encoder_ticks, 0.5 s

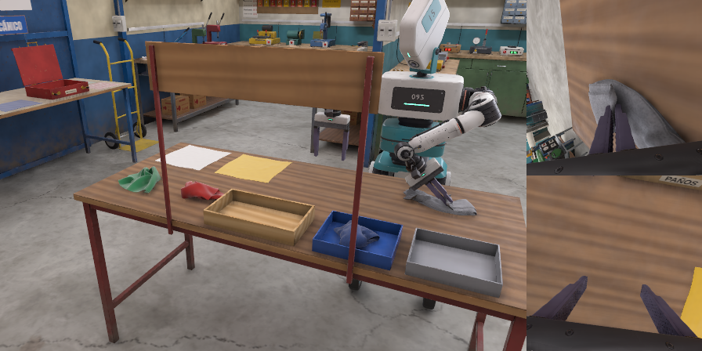R joints 95 59 -83 107 96 -100 51, 434 -286 953, 0 0 -100, -4 -100 0, 102. L joints 96 2 -122 80 99 -105 86, 420 170 830, -15 68 -71, 17 -69 -70, 5. Torso joints 314. Base. Camera 1971 86 1523, -85 -36 -39, -39 92 0
3129,2717,1107,3270,3140,906,2633,102,3141,2076,658,2955,3178,859,3024,5,314,0,0,2048

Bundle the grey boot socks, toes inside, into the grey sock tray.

3129,2717,1107,3270,3140,906,2633,102,3144,2079,659,2959,3179,854,3024,23,314,0,0,2048
